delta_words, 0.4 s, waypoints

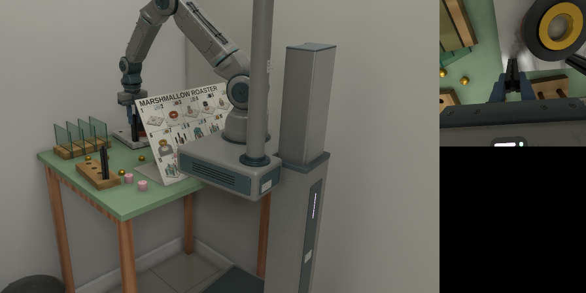R -337 502 1532, 0 100 0, 79 0 62, 22. Base. Camera 617, 1 37 93, 100 -2 0

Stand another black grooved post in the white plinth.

R up 1 ccw 1 open 11 B500500500
